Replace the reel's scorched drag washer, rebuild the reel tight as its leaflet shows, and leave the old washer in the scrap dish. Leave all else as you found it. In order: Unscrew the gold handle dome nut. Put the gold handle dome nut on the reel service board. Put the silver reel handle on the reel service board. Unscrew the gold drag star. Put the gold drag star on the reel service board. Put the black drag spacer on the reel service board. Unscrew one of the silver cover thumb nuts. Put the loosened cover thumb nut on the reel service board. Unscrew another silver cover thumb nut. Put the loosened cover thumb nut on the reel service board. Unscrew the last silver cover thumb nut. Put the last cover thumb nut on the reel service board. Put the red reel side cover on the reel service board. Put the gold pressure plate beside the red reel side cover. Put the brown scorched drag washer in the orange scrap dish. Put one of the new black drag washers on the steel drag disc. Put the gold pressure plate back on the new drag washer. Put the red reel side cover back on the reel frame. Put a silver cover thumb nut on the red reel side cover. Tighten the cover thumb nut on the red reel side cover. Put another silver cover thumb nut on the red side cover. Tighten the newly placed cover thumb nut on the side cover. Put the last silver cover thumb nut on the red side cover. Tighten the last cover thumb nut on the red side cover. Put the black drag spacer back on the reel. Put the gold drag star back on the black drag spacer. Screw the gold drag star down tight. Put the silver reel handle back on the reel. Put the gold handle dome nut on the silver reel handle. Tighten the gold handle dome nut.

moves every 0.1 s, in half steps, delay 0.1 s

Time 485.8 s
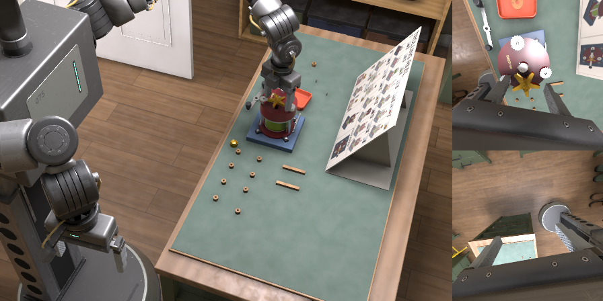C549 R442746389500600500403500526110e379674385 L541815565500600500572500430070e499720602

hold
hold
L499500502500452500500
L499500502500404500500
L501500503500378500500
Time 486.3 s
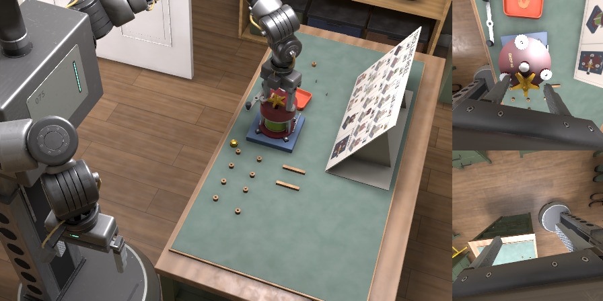C549 R442746389500600500403500526110e379674385 L541815565500600500584501446070e499721602

L501500503500374500500
L500500500500374500500
L500500500500374500500e501516507
L500500500501376498500
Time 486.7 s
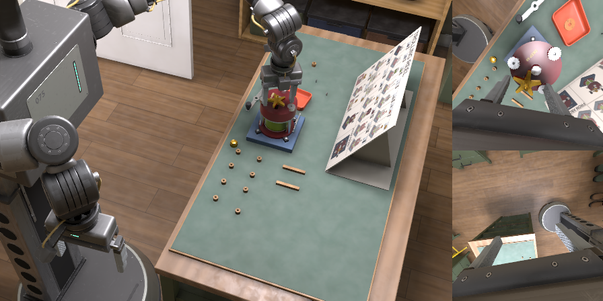C549 R442746389500600500403500526110e379674385 L541815565500600500596500529070e499725604

L499500502501374498500e500510504
L499500502500374500500e499502502
L499500502500374500500
L500500500500374500500e500498500
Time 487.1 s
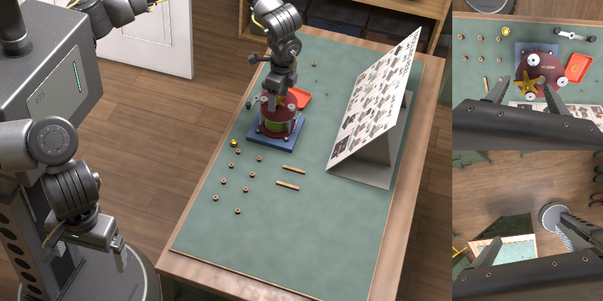C549 R442746389500600500403500526110e379674386 L541815566500600500530500595070e499728605

L499500502500374500500e500498500
L499500502500374500500
L500500500500374500500e498494499
L500500500500374500500
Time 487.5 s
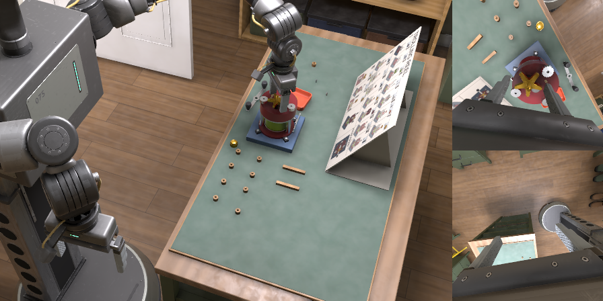C549 R442746389500600500403500526110e379674385 L541815566500600500456500590070e499728605

L500498500500374500500e498492499
L499500502500376500500
L499498502500376500500e499500502
L501500503500374500500e500498500
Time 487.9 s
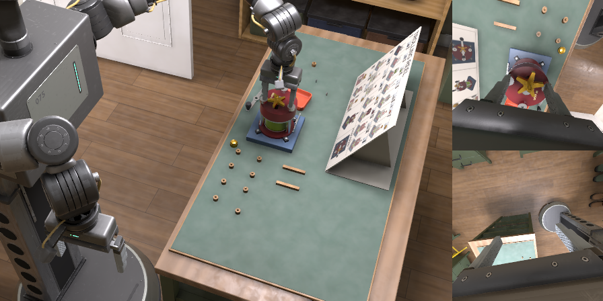C549 R442746389500600500403500526110e379674386 L541815566500600500401500515070e499728606

L501500503500380500500
L500500500500416500500
L498500499500452500469
L500500500500482500500
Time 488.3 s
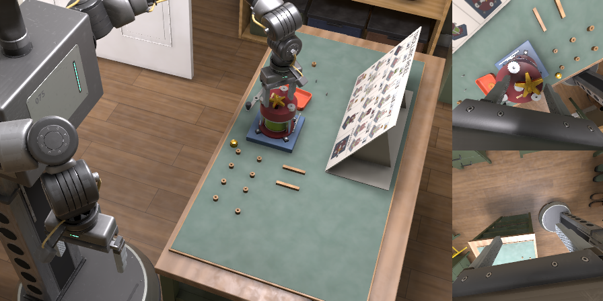C549 R442746389500600500403500526110e379674385 L541815566500600500410500457070e499728606

L500500500
hold
hold
hold
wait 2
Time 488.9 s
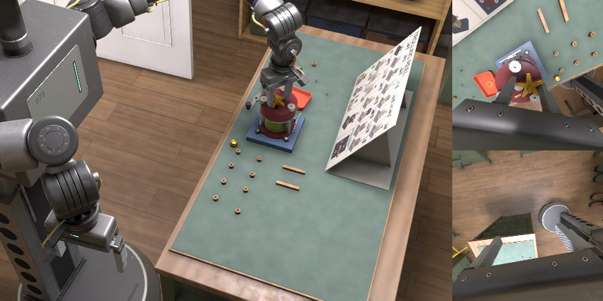C549 R442746389500600500403500526110e379674385 L541815566500600500412500453047e499728606

L498500499500546500500e500488496
L499500497500594500500
L499500497500620500500
L499500497500624500500e498478490
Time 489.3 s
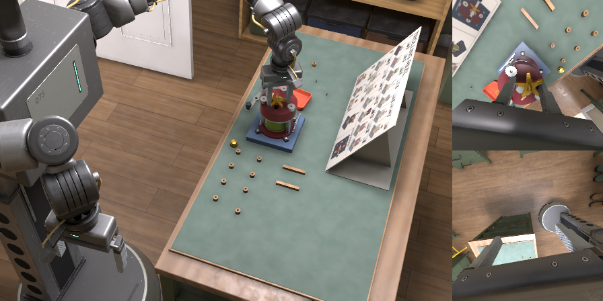C549 R442746389500600500404500526110e379674385 L542815566500600500400500491047e499727605

L497500496500624500500
L497500496500618500500
L496500498500598500500
L498500499500576500500e500500500
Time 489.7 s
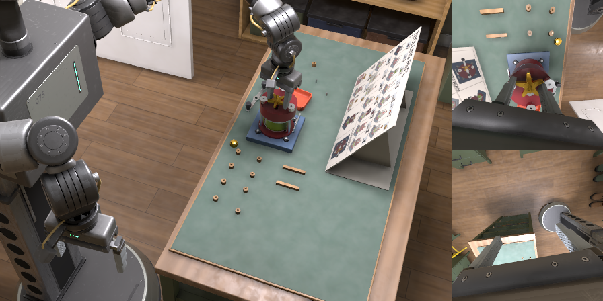C549 R442746389500600500403500526110e379674386 L541815565500600500426500567047e499723603

L498500499500562500500
L498500499500560500500
L498500499500560500500
L498500499500560500500e501504503
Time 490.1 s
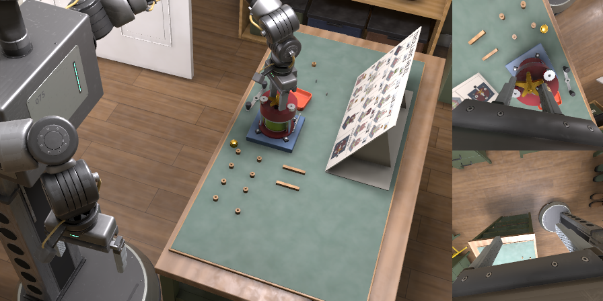C549 R442746389500600500403500526110e379674386 L541815565500600500462500593047e499723603

L498500499500560500500
L497500501500556500500
L499500502500544500500
L500500500500486500500
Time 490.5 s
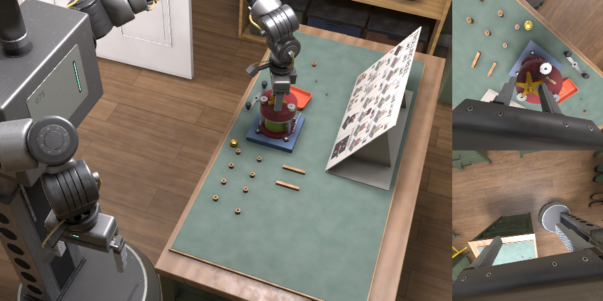C549 R442746389500600500403500526110e379674385 L540815565500600500500500600047e499723603

hold
hold
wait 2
L500500500500504500500
L500500500500510500500
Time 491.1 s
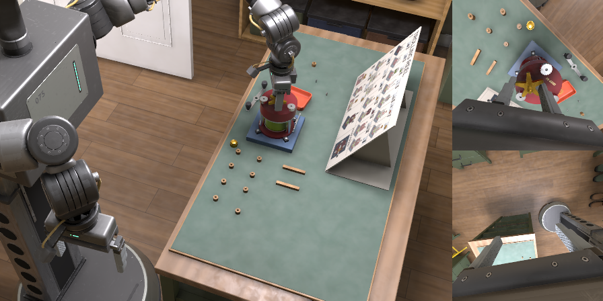C549 R442746389500600500403500526110e379674385 L540815565500600500491500600047e499723604

L500500500500514500500
L500500500500516500500
L500500500500516500500
L500500500500516500500
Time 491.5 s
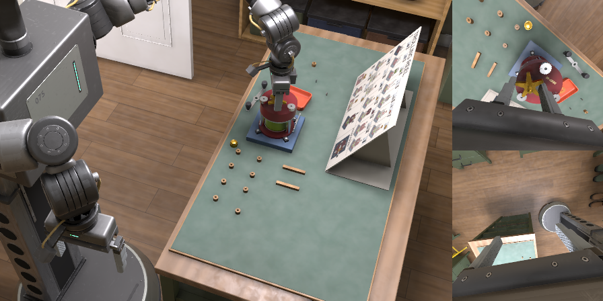C549 R442746389500600500403500526110e379674385 L540815565500600500499500600047e499723604

L500500500500514500500
L500500500500510500500
L500500500500510500500
L500500500500510500500
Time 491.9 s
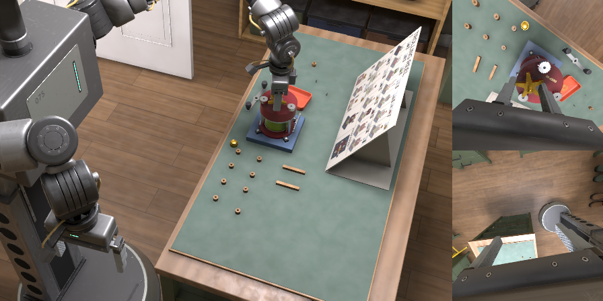C549 R442746389500600500403500526110e379674385 L540815565500600500504500600047e499723604

L500500500500498500500
hold
hold
hold
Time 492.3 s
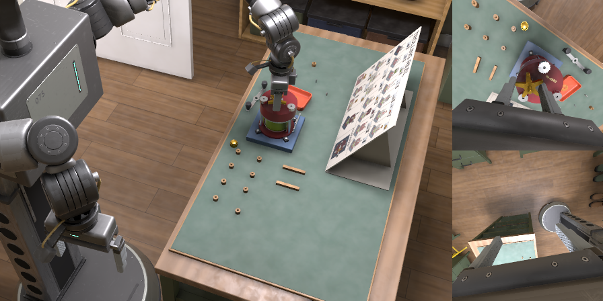C549 R442746389500600500403500526110e379674385 L540815565500600500505500600047e499723604

hold
L502500501500498500523
hold
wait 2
L498500499500500500500
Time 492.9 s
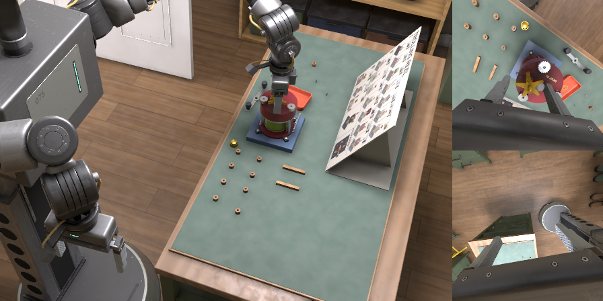C549 R442746389500600500403500526110e379674385 L541815565500600500504500600070e499723604

L498500499
L500492500
L500472500
L500452500
L498436499
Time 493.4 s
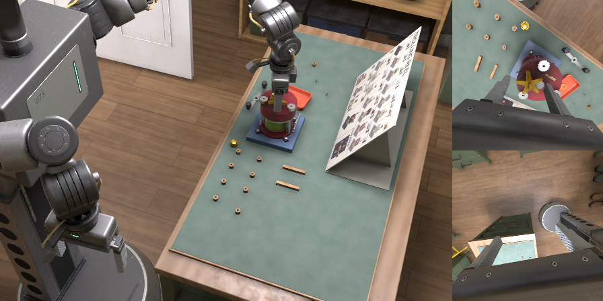C549 R442746389500600500403500526110e379674385 L541812565500600500504500600070e499722604

L498436504500496500497
L495450515500490500500
L490478535500476500500
L483510563500460500490
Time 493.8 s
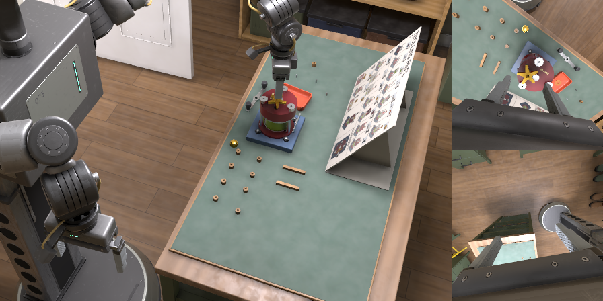C549 R442746389500600500403500526110e379674385 L540801566500600500500500600067e496716605

L477542584500446500479
L474562596500438500500e471542575
L471574597500434500488e467546573
L473580593500432500500
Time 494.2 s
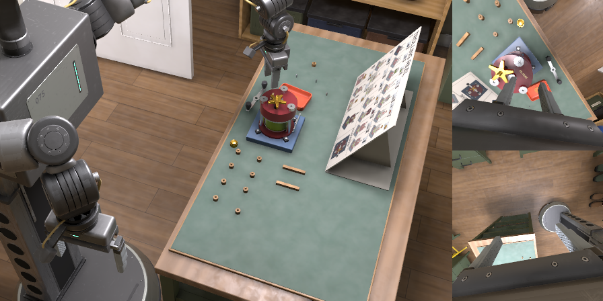C549 R442745389500600500403500526110e379674385 L535809583500600500463500593039e491721618

L474586585500432500497
L477592580500432500500
L479594572500438500500
L483590558500448500500
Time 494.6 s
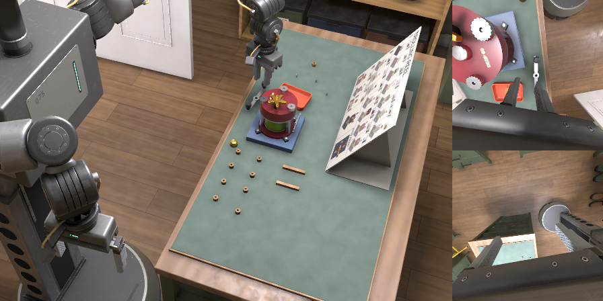C549 R442746389500600500403500526110e379674385 L530827600500600500425500566030e485732630

L488580543500464500500e488548521
L493560523500482500500e495546506
L497538510500494500500e499534506
L499518502e501514503
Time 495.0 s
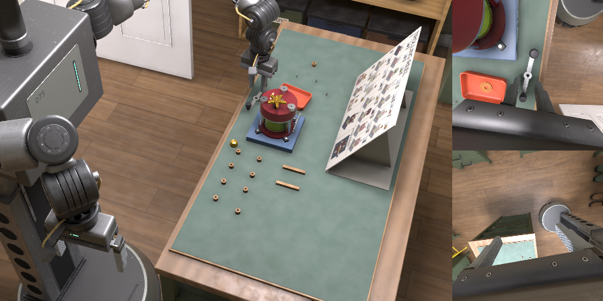C549 R442745389500600500403500526110e379674385 L528842608500600500412500548030e482742634

hold
hold
hold
L500516500
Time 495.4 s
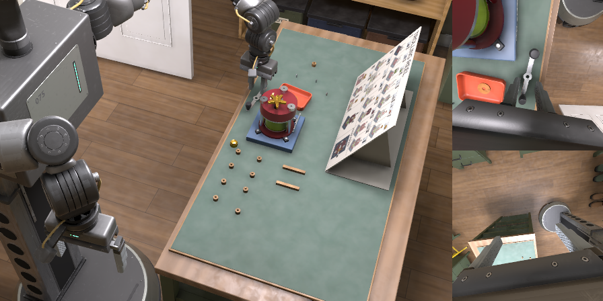C549 R442746389500600500403500526110e379674385 L528843608500600500412500548030e482744634

L500532500
L500544500
L501546498
L500536500
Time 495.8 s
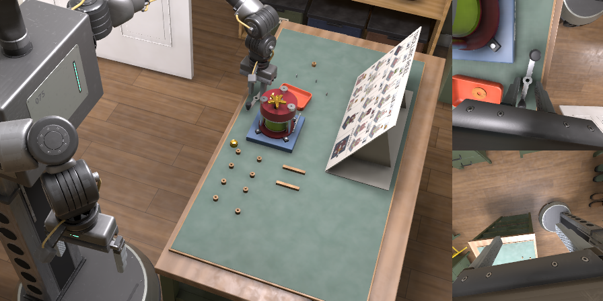C549 R442746389500600500403500526110e379674385 L528850608500600500412500548030e483746633

L500524500
hold
hold
hold
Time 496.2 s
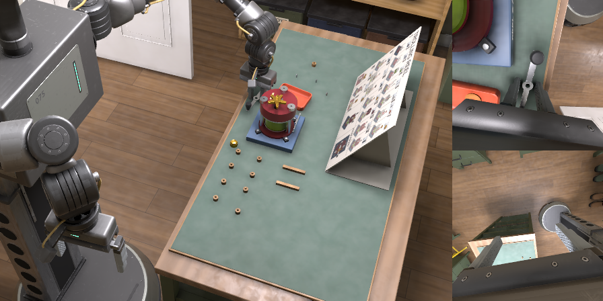C549 R442746389500600500403500526110e379674385 L528854608500600500412500548030e484749632

L500500500501500498480
hold
L500500500500500500500
hold
hold
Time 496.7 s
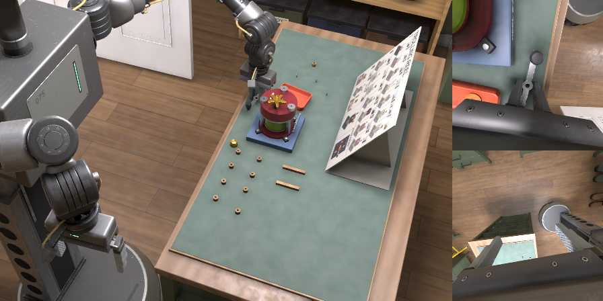C549 R442746389500600500403500526110e379674385 L528854608500600500412500548020e484749632

hold
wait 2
L498474499500498500500
L499446497
L503410488500494500500
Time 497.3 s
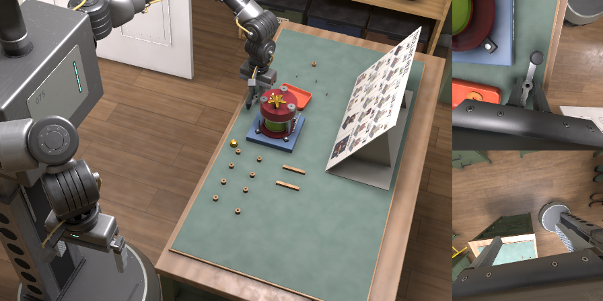C549 R442746389500600500403500526110e379674385 L528851607500600500412500547020e484748632

L507388477500492500500
L511376459500492500500e503446495
L515378445501492503500e518442476
L521388428501492503500e529432458
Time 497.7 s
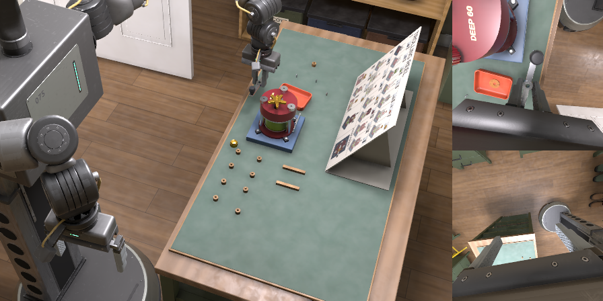C549 R442745389500600500404500526110e379674385 L530826600501600500409501542020e483737633

L526398415502490501500e538430440
L530412401500490500500e542432427
L531426395500492500500e543434416
L531448395500492500500e542444409
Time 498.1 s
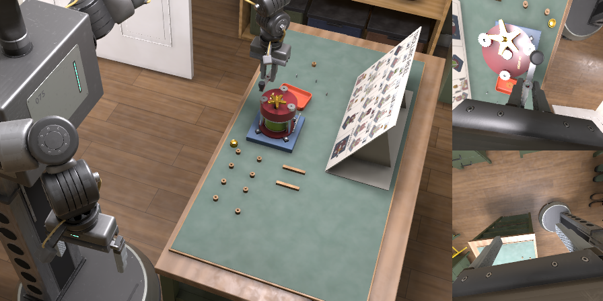C549 R442745389500600500404500526110e379674385 L536808582500600500407500536020e491724620

L528470400500494500500e538462412
L520498425
L513516455
L506518483
